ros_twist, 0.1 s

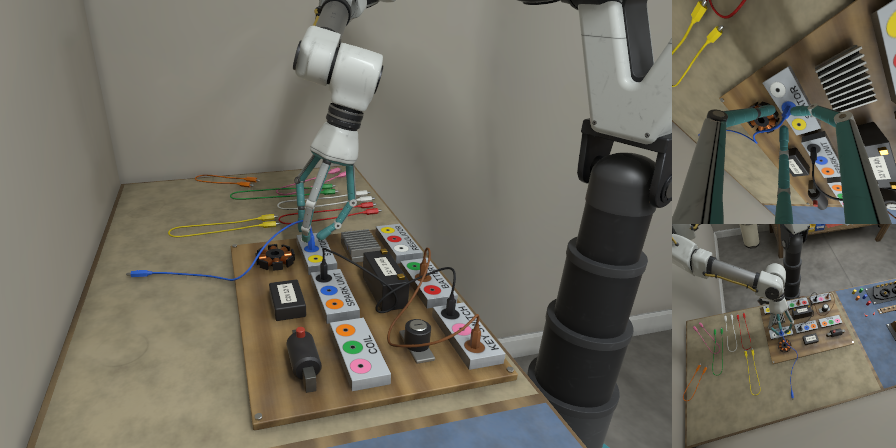R 389 -335 52, 27 -9 -96, -17 98 -14, 29, tips 0 -22 200, 15 9 199, -19 11 200. Base. Camera 785 384 474, -48 -76 -44, -85 53 0

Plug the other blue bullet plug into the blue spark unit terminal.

twist: {linear: {x: 0.020, y: -0.010, z: 0.185}, angular: {x: 0.12, y: 0.54, z: 0.46}}
gripper: {position: 0.028}
thumb: {thumb_x: 0.000, thumb_y: 0.000, thumb_z: 0.000}
index: {index_x: 0.000, index_y: 0.000, index_z: 0.000}
middle: {middle_x: 0.000, middle_y: 0.000, middle_z: 0.000}
cmd_vel: {linear: {x: 0.000, y: 0.000}, angular: {z: 0.00}}
